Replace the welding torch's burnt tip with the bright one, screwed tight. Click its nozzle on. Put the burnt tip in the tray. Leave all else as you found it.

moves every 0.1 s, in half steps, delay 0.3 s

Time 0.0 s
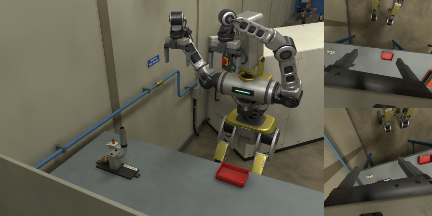C527 R516616587500600500582500443110e523595650 L563608536500600500582500443110e626588541

hold
R500496500 L500496500
R500484500e500484500 L500484500e500484500
R500470500e498468501 L500470500e502466499
R500456500e500456500 L500456500e500458500
R500448500e502454496 L500448500e493456516
R500448500e503456495 L500450500e494454524
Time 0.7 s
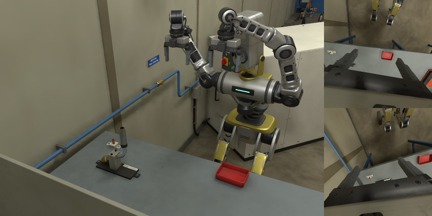C527 R516612587500600500582500443110e523591650 L563604536500600500582500443110e626584541

R500456500e502458499 L500456500e498458510
R500462500e498460501 L500460500e500460494
R500462500e498460501 L500460500e500460494
R500458500e500458500 L500458500e500458503
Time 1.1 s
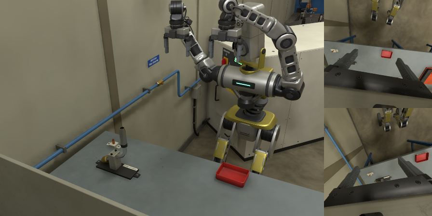C527 R516601587500600500582500443110e524582649 L563593536500600500582500443110e625575544

R500460500e500458500 L500460500e502458499
R500462500e498460501 L500462500e502462487
R500470500e497464505 L499470498e507462481
R500484500e497476505 L500484500e507474489
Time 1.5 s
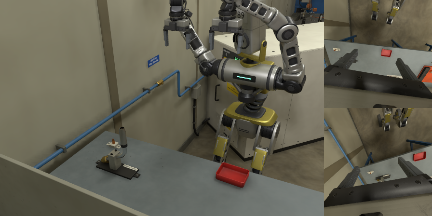C527 R516592587500600500582500443110e524573649 L563584536500600500582500443110e625566544

hold
L500500500
hold
hold
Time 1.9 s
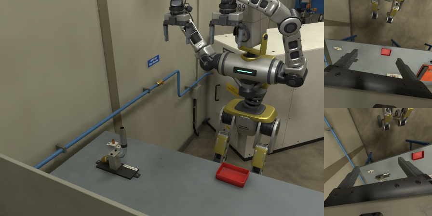C527 R516589587500600500582500443110e523568650 L563581536500600500582500443110e627560541

hold
B505500500
B516500500
B530500500
B543500500
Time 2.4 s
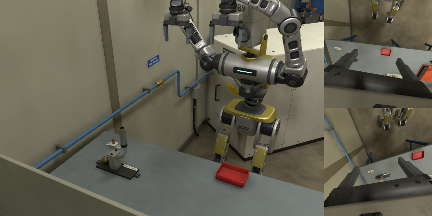C527 R516588587500600500582500443110e523568649 L563580536500600500582500443110e626560541

B553500501
B559500501
B561500500
B559500500
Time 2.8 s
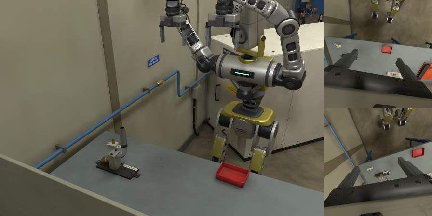C527 R507588575500600500582500443110e513568635 L555580524499600500582500443110e617560527

B554500500
B546500501
B534500501
B520500500
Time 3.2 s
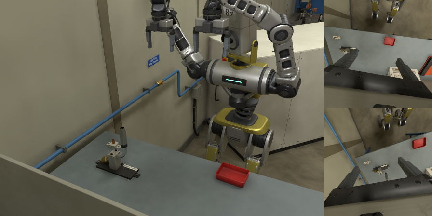C527 R492589553500600500582500443110e499568614 L540580502500600500583500444110e602560505

hold
hold
hold
hold
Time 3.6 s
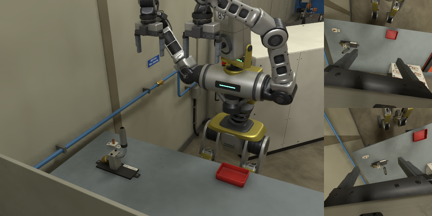C527 R485589542500600500582500443110e493568605 L533581491500600500583500444110e596560497

hold
hold
hold
hold
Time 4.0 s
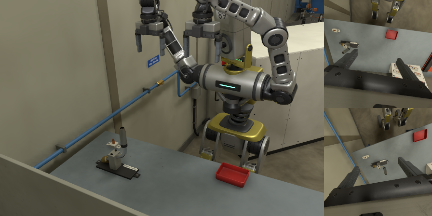C527 R486588543500600500582500443110e493568606 L533580492500600500583500444110e597560498

R497500503500502500500
R492502509498504501500
R484504519497508500500
R475506526497512500500e501512526
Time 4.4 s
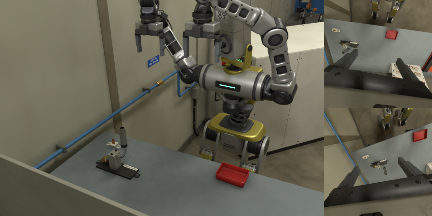C527 R485588543500600500582500443110e493568606 L533580492500600500583500444110e596560497

R469510534494514500500e503516534
R465516540494516500500e501522541
R462522548493520498500e496530545
R457528552492522496500e494536549
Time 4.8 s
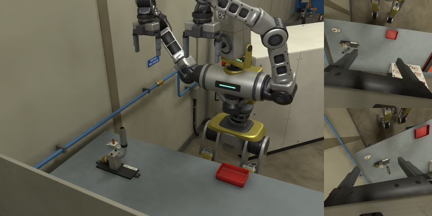C527 R480590548500600497577498436110e493571611 L533580492500600500583500444110e596561497

R454536554493522495500e493542550
R457544555495520494500e492548549
R460554552494518492500e489558546
R462562545494518490500e486564543
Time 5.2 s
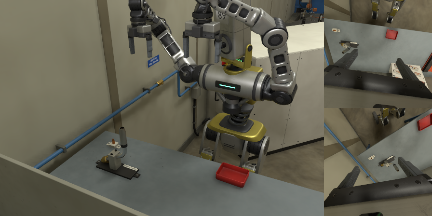C527 R471596559502600491566492425110e492579622 L533580492500600500583500444110e597560497

R466570537495516488500e481568537
R471578525495510488500e478570529
R478582514497506490500e474574519
R484582500498502488500e471572509
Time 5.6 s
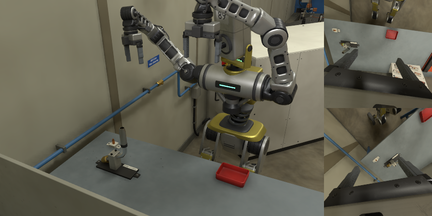C527 R463609569508599486555484418110e488593631 L533580492500600500583500444110e596560497

R491582486499498490500e467572499
R496578474501494492500e465568490
R503572463500490494500e463560478
R509566455503486497500e461552470
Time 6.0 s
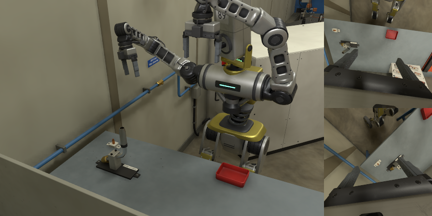C527 R460628570516597483552477418110e482609634 L533580492500600500583500444110e597560497

R514558449506484500500e459544461
R517548446505482503500e461534460
R519540448504482507500e465526459
R520532449503480510500e471518456
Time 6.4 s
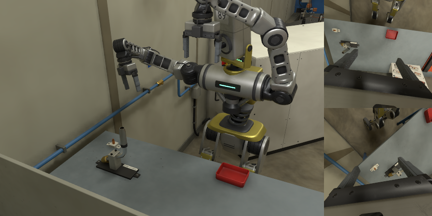C527 R461642560520597487559478422110e474620628 L533580492500600500583500444110e596560497

R520526452506482510500e473512455
R518520456506484510500e477502457 Le503496497
R517516462505484512500e482498460
R517510467503484513500e485496463
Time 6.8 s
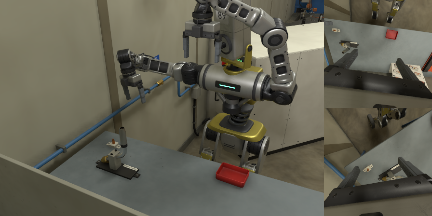C527 R465650549515599493571485431110e467625618 L533580492500600500583500444110e597560497

R514508473503486513500e487490469 Le500502500
R510506478505490512500e491488477
R507504484503492510500
R505502488502494506500
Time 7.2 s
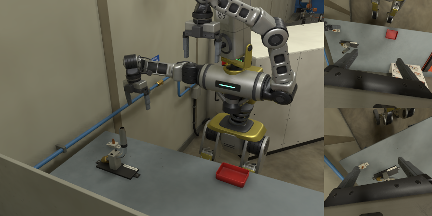C527 R469652542506600498579494439110e463624610 L533580492500600500583500444110e597560497

R504502492501496504500
hold
hold
hold
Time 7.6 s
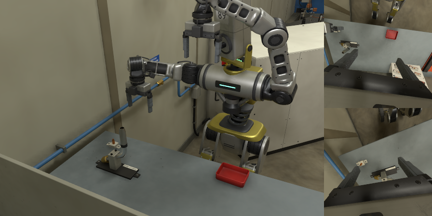C527 R470653539500600500582500443110e462622606 L533580492500600500583500444110e596560497

hold
R498496491500512500460
R496492483500526500460
R491490471500542500460
R487488463500554500477e491486468
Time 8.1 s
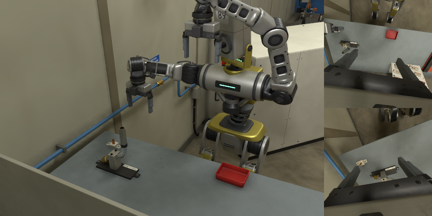C527 R470653538500600500580500440108e462622605 L533580492500600500583500444110e596560497

R486486459500562500500
R488484458500566500500
R488484458500566500500
R487484456498566501500
